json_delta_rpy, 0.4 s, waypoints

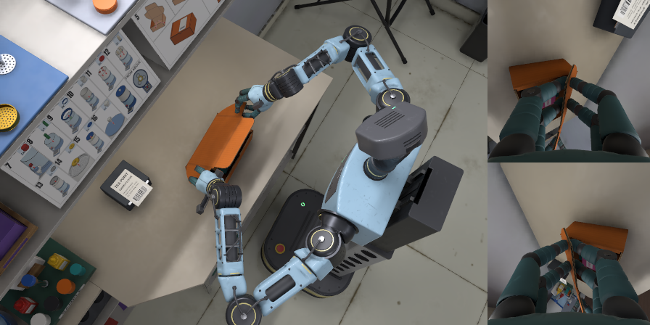R 497 -82 142, 55 30 -78, -83 13 -54, 0, tips 18 -6 130, 19 7 131, -19 10 132, -19 -2 128. L 491 187 141, 56 -27 -78, 83 16 54, 0, tips 18 7 130, 19 -6 131, -19 -10 132, -19 2 128. Base. Camera 225 529 1491, 12 -31 -94, -88 -48 5

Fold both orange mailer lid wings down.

{"right": {"position": {"x": 19.5, "y": 1.0, "z": 20.5}, "rotation": {"roll": 11.0, "pitch": 17.6, "yaw": -30.6}, "thumb": {"thumb_x": 0.7, "thumb_y": 19.7, "thumb_z": -11.1}, "index": {"index_x": 0.0, "index_y": -30.1, "index_z": -22.1}, "middle": {"middle_x": 0.0, "middle_y": -32.2, "middle_z": -21.5}, "ring": {"ring_x": 0.0, "ring_y": 22.8, "ring_z": -15.5}}, "left": {"position": {"x": 19.2, "y": -11.2, "z": 20.1}, "rotation": {"roll": -11.2, "pitch": 17.5, "yaw": 30.7}, "thumb": {"thumb_x": 0.4, "thumb_y": -19.0, "thumb_z": -9.8}, "index": {"index_x": 0.0, "index_y": 30.1, "index_z": -22.1}, "middle": {"middle_x": 0.0, "middle_y": 31.5, "middle_z": -20.3}, "ring": {"ring_x": 0.0, "ring_y": -22.1, "ring_z": -14.6}}}
